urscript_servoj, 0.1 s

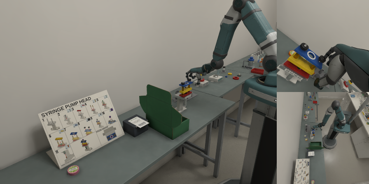R joints 80 31 137 -43 0, 161 -477 233, 6 -30 -95, 16 -94 31, 40, tips 15 9 116, 15 84 117, 6 43 74. Torso joints 778. Base. Camera 1110 591 763, -41 -82 -39, -89 46 -4
servoj([1.3929, 0.5342, 2.3955, -0.7465, 0.0049])
rq_move(149)
set_thumb([0.015, 0.009, 0.116])
set_index([0.015, 0.084, 0.117])
set_middle([0.006, 0.043, 0.074])
set_torso([0.778])
set_base([0.000, 0.000, 0.0000])

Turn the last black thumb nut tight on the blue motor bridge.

servoj([1.3976, 0.5288, 2.4107, -0.7562, 0.0030])
set_thumb([0.014, 0.009, 0.116])
set_base([0.000, 0.000, -0.0001])
